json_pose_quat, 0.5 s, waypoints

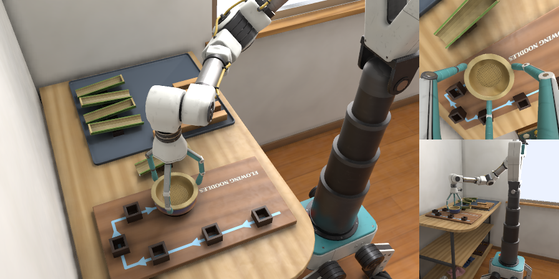R 590 -27 851, 0 1 -100, -50 87 1, 119, tips 0 -66 200, 57 33 199, -56 33 199. Base. Camera 774 626 1726, -28 -64 -71, -92 40 0
{"arm": {"position": [0.590, -0.027, 0.851], "rotation": [0.001, -0.257, 0.966, 0.006], "gripper": 0.119, "thumb": [0.000, -0.066, 0.200], "index": [0.057, 0.033, 0.199], "middle": [-0.056, 0.033, 0.199]}, "base": [0.000, 0.000, 0.000]}

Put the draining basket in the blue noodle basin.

{"arm": {"position": [0.590, -0.027, 0.852], "gripper": 0.127, "thumb": [0.000, -0.070, 0.200], "index": [0.061, 0.035, 0.200], "middle": [-0.061, 0.034, 0.199]}}
